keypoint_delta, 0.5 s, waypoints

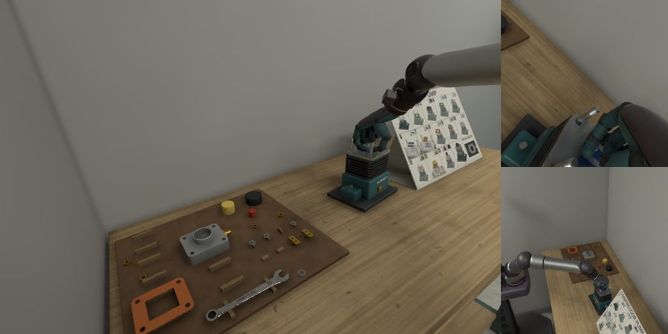R 321 272 665, 4 100 -5, -60 6 80, 2, tips 18 34 106, 19 57 108, 7 45 64, -10 42 58, -22 41 52. Base. Camera 417, -3 40 92, 100 9 0

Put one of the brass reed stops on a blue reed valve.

R500500500503499496497500504t500498500i500505500m500499505r500499503l500498502 B500500500
